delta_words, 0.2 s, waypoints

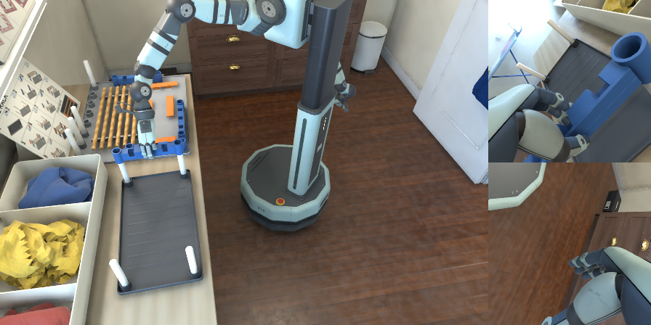R 513 1296 1603, 42 84 34, -86 25 45, 81, tips 13 -10 103, 18 89 104, 3 90 105, -11 90 102. L -326 879 853, 0 100 1, -20 -1 98, 18, tips 12 -24 104, 20 -55 105, 5 -55 105, -8 -36 47. Base. Camera 1854, 0 74 67, 100 0 0

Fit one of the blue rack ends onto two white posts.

R right 0 tipaway 0 L up 1 away 1 tipaway 0 close 13t500497499i499501500m500502500r500500500 B500500500
